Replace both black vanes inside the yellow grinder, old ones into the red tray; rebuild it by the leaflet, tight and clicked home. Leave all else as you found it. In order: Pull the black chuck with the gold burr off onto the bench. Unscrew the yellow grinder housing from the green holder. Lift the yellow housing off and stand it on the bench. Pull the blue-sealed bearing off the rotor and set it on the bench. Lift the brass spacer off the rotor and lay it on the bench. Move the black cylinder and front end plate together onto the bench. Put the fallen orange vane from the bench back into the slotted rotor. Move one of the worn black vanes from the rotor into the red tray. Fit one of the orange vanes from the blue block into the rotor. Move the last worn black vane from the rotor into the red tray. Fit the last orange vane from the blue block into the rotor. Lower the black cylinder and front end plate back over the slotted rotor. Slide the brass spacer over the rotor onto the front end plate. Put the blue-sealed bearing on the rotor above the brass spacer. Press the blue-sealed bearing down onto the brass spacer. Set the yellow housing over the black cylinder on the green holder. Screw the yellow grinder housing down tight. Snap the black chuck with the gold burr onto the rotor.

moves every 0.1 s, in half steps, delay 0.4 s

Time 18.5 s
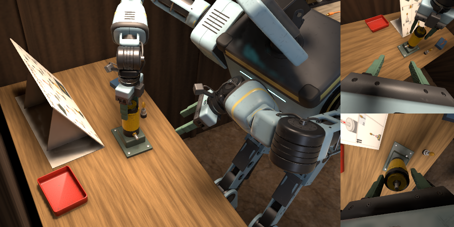C543 R478735501500600500547500588072e484649572 L518716470431571515520500598068e573651390

R500500500498620499500
R500500500500620500500
R501500498500620500500
R500500500499620502500
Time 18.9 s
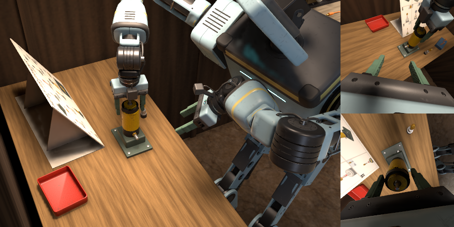C543 R478735501500600500598500519072e484646570 L518716470431571514520500598068e573651390

R500500500499620502500
R500500500498620499500e505486491
R501500498498620499500
R500500500500620500500
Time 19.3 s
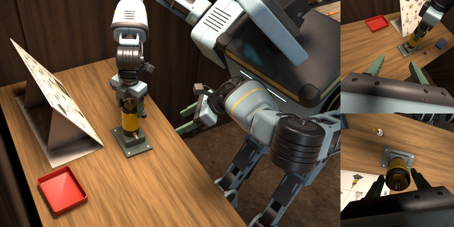C543 R478735501500600500576500435072e485642568 L518716470431571514520500598068e573651390

R500498500500608500460
R500500500500566500460
R500500500500522500460
R500500500500502500460
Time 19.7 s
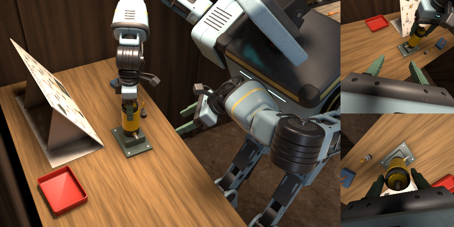C543 R478735501500600500496500400072e486639566 L518716470431571515520500598068e573651390

R500500500500488500490
R500500500500444500490
R499500502500402500490
R499500502502384501500
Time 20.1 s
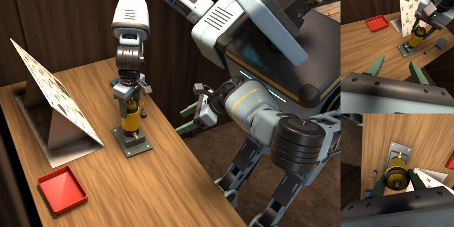C543 R478735501500600500447500415059e488635563 L518716470431571514520500598068e573651390

R499500502502380501500
R499500502502380501500
R499502502502380501500e492524514
R499502502502380501500
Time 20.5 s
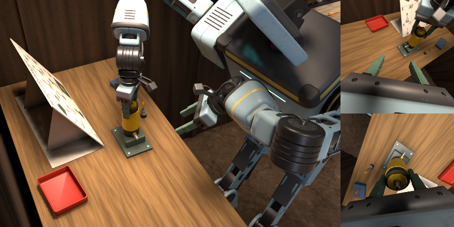C543 R478735501500600500483500402059e487637565 L518716470431571515520500598068e573651390

R499502504502378501500
R499502504504378501500
R499502504504380501500
R499502504501380503500
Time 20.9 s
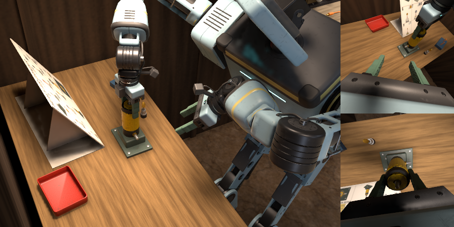C543 R478735501500600499566499425059e485642569 L518716470431571515520500598068e573651390

R499502504501380503500
R499502504501378503500e497516507
R497502503501380503500
R497502503501382503500
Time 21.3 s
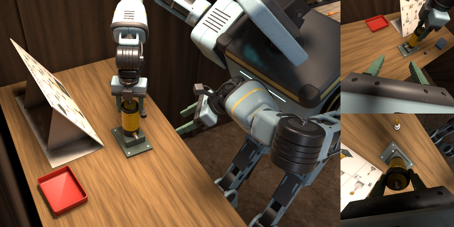C543 R478735501501600500600499505059e484646570 L518716469431571515520500598068e573651390

R497502503501384503500
R497502503501384503500
R497502503501386503500
R497502503501386503500
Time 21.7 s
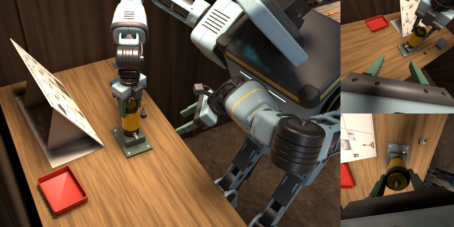C543 R478735501501600500558500581059e484649572 L518716470431571515520500598068e573652390

R497502503502386501500e497514507
R497502503502386501500
R497502503502386501500
R497502503502418501500
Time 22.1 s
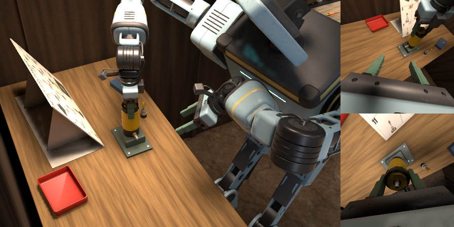C543 R478735501500600500476500597059e483650572 L518716470431571515520500598068e573651390

R497502503502466501500
hold
hold
R497502501502500501513
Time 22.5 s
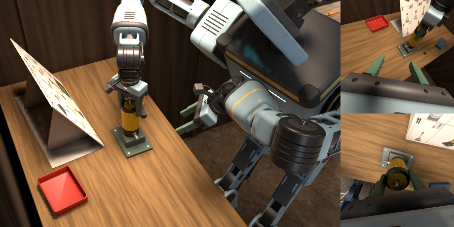C543 R478735501500600499411501546059e483653574 L518716470431571515520500598068e573651390

hold
R499502502
hold
R500500500500514500500
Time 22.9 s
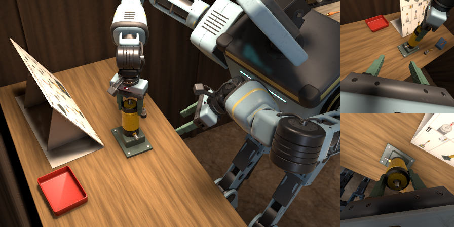C543 R478735501501600499405501532059e483653574 L518716470431571515520500598068e573651390

R500500500499556502500
R500500500499596502500
R501500498500614500500e499496497
R500500500498616499500
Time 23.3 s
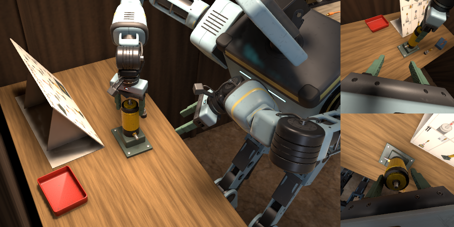C543 R478735501500600500405500532072e483653574 L518716470431571515520500598068e573651390

R500500500498614499500
R500500500498614499500
R500500500500614500500
R500500500500616500500
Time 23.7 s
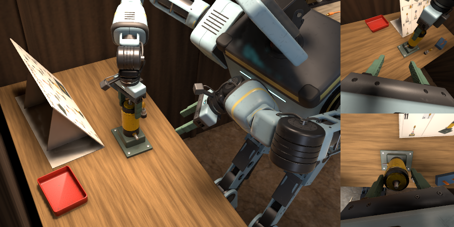C543 R478735501500600500440500580072e483652573 L518716470431571514520500598068e573651390

R500500500499616502500
R500500500499620502500
R500500500498620499500e501494496
R500500500498620499500
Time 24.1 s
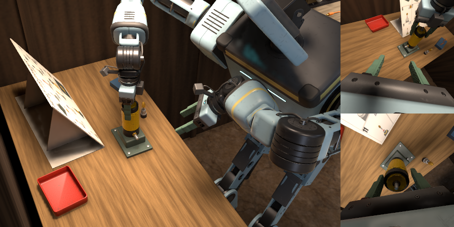C543 R478735501500600500520500598072e484650572 L518716470431571514520500598068e573651390

R500500500498620499500
R501500498499620502500
R501500498499620502500
R500500500500620500500e502488494
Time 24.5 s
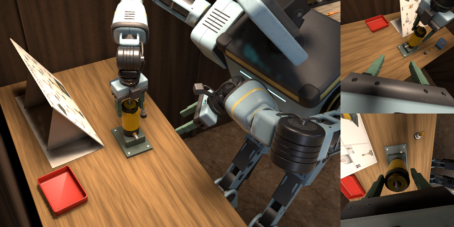C543 R478735501500600500589500546072e484647571 L518716470431571514520500598068e573651390

R500500500498620499500
R500500500498620499500
R500500500500620500500
R500500500500620500500
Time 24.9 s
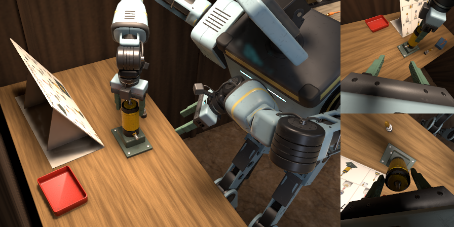C543 R478735501500600500591500460072e485644569 L518716470431571514520500598068e573651390

R500500500499620502500
R500500500500616500460
R500500500500580500460
R500500500500532500460
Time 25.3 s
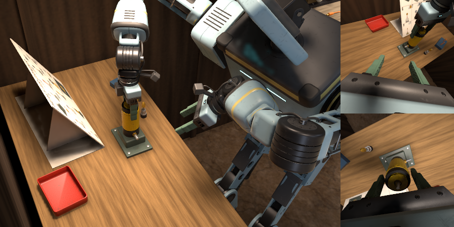C543 R478735501500600500525500403072e486640567 L518716470431571514520500598068e573651390

R502500501500506500500
R500500500
R500500500500500500460
R500500500500500500490
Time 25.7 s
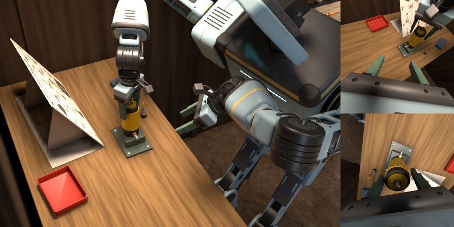C543 R478735501500600500450500414072e487636564 L518716470431571514520500598068e573651390

R500500500500500500490
R500500500500496500490
R500500500500458500500
R499500502500412500500
